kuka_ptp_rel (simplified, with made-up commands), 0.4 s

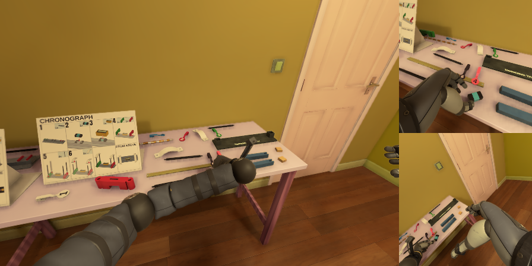R joints 28 54 21 121 73 -87 79, 498 -335 281, 40 76 -50, 86 -51 -8, 96, tips 15 -12 123, 21 106 124, 4 106 125, -13 107 122, -28 104 102. L joints 60 6 -64 83 3 -100 132, 671 14 45, 59 -26 -77, -41 -91 0, 21, tips 15 -21 125, 15 -72 125, 6 -43 74, -10 -40 66, -22 -39 60. Torso joints 528. Base. Head 13 30. Camera 139 20 504, 85 19 -49, 22 -97 0

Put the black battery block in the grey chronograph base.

L: PTP_REL {A1 0.49, A2 -2.79, A3 -0.12, A4 -6.79, A5 -0.85, A6 3.63, A7 0.29}
L: GRIP(20.9)
